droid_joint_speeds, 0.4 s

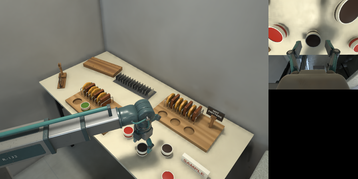R joints 29 94 104 104 0 -94 -30, 632 -322 841, 0 0 -100, 2 -100 0, 71. Torso joints 531. Base. Camera 224 -673 1636, 54 54 -65, 70 -71 0

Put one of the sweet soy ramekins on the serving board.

[0.00, -0.06, -0.001, -0.001, 0.00, 0.06, 0.00, 0.25, 0.000, 0.000, 0.000, 0.000]
